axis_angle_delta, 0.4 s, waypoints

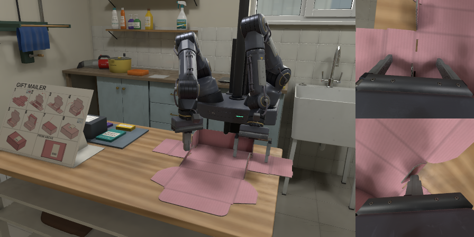R 620 -60 65, 0 0 -100, 71 -70 0, 0. L 506 166 18, 49 1 -87, 1 -100 0, 110. Base. Camera 1515 272 498, -88 -36 -32, -39 92 1

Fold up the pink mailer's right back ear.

right position: 0.1 2.8 -3.4; rotation: 0.82 -0.32 0.48 0.1
left position: -0.2 0.0 -1.1; rotation: 0.09 -1.00 -0.02 1.4
base: 0.0 0.0 0.0
